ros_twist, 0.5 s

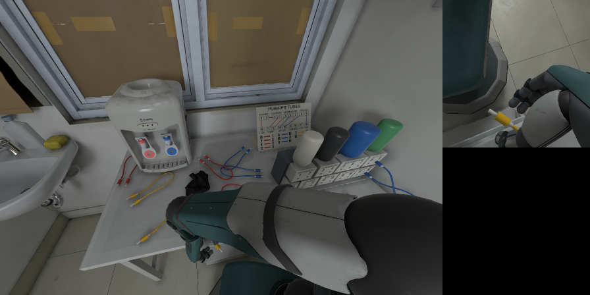R 171 250 809, 44 -49 -76, -67 39 -64, 38, tips 15 21 124, 21 73 125, 4 75 125. Base. Camera 22 190 1397, 73 15 -66, 20 -98 0

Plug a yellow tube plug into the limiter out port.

twist: {linear: {x: -0.004, y: 0.007, z: -0.043}, angular: {x: -0.07, y: -0.01, z: -0.19}}
gripper: {position: 0.021}
thumb: {thumb_x: 0.001, thumb_y: 0.010, thumb_z: 0.000}
index: {index_x: 0.000, index_y: -0.011, index_z: -0.001}
middle: {middle_x: 0.000, middle_y: -0.007, middle_z: -0.001}
cmd_vel: {linear: {x: 0.000, y: 0.000}, angular: {z: 0.000}}
